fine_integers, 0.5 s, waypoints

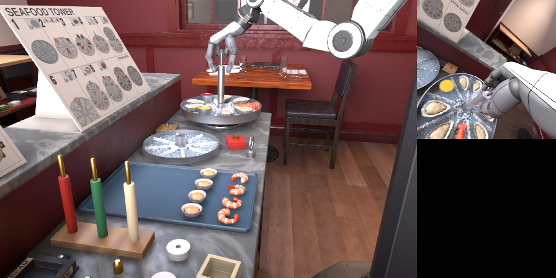R 302 -603 210, -1 -1 -100, 61 -79 0, 32, tips 20 31 148, 31 81 150, 8 82 150, -13 48 79. Base. Camera 959 430 404, -47 -81 -36, -86 50 0
30243,-60306,21044,29659,10191,-270,3182,1960,3084,14828,3109,8145,14960,780,8207,14974,-1336,4839,7930,0,0,0

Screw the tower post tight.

30162,-60465,21070,23946,20376,6,3164,1973,3072,14830,3111,8084,14959,778,8212,14971,-1335,4800,7869,1,1,1
